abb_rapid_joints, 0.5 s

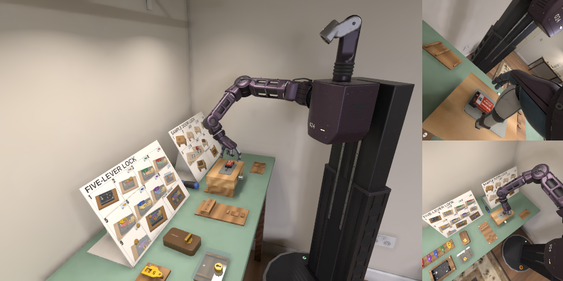R joints 98 53 -131 88 132 -75 -129, 388 -265 140, 0 0 -100, -82 58 0, 75, tips 12 -4 104, 19 86 105, 5 81 106, -8 34 55, -18 33 50. Torso joints 766. Base. Camera 728 751 652, -22 -90 -37, -97 24 -2
MoveAbsJ [97.7,53.0,-131.4,88.1,131.7,-74.8,-129.0], vmax, fine, tool0;
g_MoveTo 75.1;
Set_thumb [12.4,-4.3,104.4];
Set_index [19.3,85.9,104.6];
Set_middle [5.3,80.9,105.8];
Set_ring [-8.2,33.8,55.3];
Set_little [-18.0,33.0,50.3];
Set_torso [765.9];
Set_base [0.0,0.0,0.0];

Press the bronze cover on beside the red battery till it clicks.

MoveAbsJ [98.3,53.5,-131.2,88.6,131.8,-75.7,-128.7], vmax, fine, tool0;
g_MoveTo 80.6;
Set_thumb [13.1,-10.7,102.8];
Set_index [20.3,89.9,104.6];
Set_middle [5.4,90.2,105.5];
Set_ring [-8.2,33.8,54.8];
Set_little [-17.8,33.1,50.4];
Set_base [0.1,0.0,0.0];
